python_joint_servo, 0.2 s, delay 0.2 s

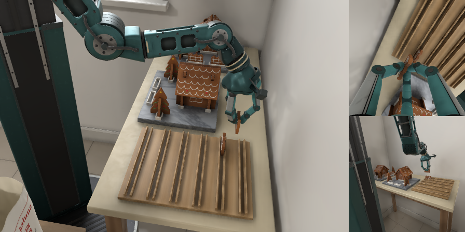R joints -63 24 74 -17 -58 -164, 350 436 110, 11 -3 -99, -66 -75 -6, 4, tips 0 -15 152, 7 4 150, -7 4 150. Torso joints 756. Base. Camera 823 -107 658, -64 45 -62, 54 84 5
arm.servo_j([-1.104, 0.421, 1.290, -0.299, -1.005, -2.855])
arm.gripper.move(0.004)
arm.move_thumb(0.000, -0.015, 0.152)
arm.move_index(0.007, 0.004, 0.150)
arm.move_middle(-0.007, 0.004, 0.150)
torso.move(0.756)
base.move(0.000, 0.000, 0.000)

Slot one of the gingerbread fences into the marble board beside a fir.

arm.servo_j([-1.341, 0.260, 1.721, -0.415, -1.344, -2.726])
arm.gripper.move(0.000)
arm.move_thumb(0.000, 0.002, 0.143)
arm.move_index(-0.009, -0.005, 0.139)
arm.move_middle(0.009, -0.005, 0.139)
